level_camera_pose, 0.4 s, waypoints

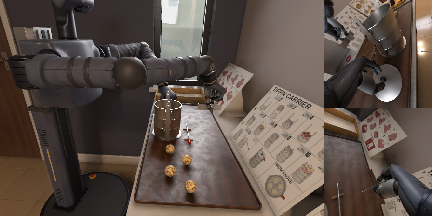R 233 301 758, 0 100 0, 74 0 67, 0, tips 15 39 124, 17 57 125, 7 45 63, -10 42 56, -22 42 51. L 37 402 908, 0 100 0, -62 0 79, 30, tips 15 -25 124, 24 -69 125, 6 -69 126, -10 -40 66, -21 -39 59. Base. Camera 454, 1 39 92, 100 -3 0
R558575439500600500574500567000t500500500i500500500m500500500r500500500l500500500 L509601477500600500438500579030t500500500i500500500m500500500r500500500l500500500 B500500500

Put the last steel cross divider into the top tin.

R543557438500600500574500568000t502515494i502485494r499500500 L509600477500600500438500579030l500500499
